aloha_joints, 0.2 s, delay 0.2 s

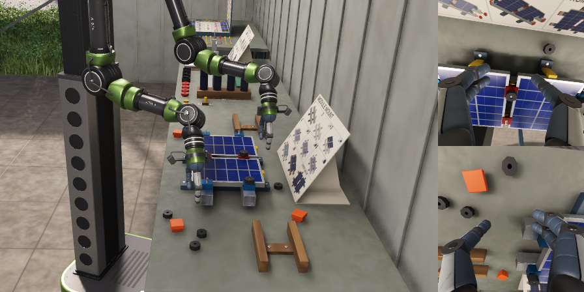R joints 8 -8 93 -35 -61 -117, 444 -325 91, 2 1 -100, -50 86 -1, 69, tips 0 -43 146, 12 44 146, -12 42 147. L joints -13 17 72 35 -67 117, 585 49 141, 1 1 -100, 38 -93 0, 69, tips 0 43 145, 12 -43 146, -12 -43 146. Torso joints 837. Base. Camera 888 -1573 845, -26 87 -41, 95 31 5
[-0.223, 0.296, 1.251, 0.603, -1.169, 2.043, 0.55, 0.000, 0.043, 0.145, 0.012, -0.043, 0.146, -0.012, -0.043, 0.146, 0.137, -0.137, 1.621, -0.606, -1.071, -2.041, 0.55, 0.000, -0.043, 0.146, 0.012, 0.044, 0.146, -0.012, 0.042, 0.147, 0.837, 0.000, 0.000, 0.000]

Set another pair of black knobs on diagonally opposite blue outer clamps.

[-0.249, 0.261, 1.298, 0.439, -0.987, 2.417, 0.55, 0.000, 0.044, 0.145, 0.012, -0.043, 0.146, -0.012, -0.043, 0.146, 0.195, -0.158, 1.551, -0.519, -0.867, -2.270, 0.55, 0.000, -0.044, 0.146, 0.012, 0.044, 0.146, -0.012, 0.043, 0.147, 0.837, 0.000, 0.000, 0.000]
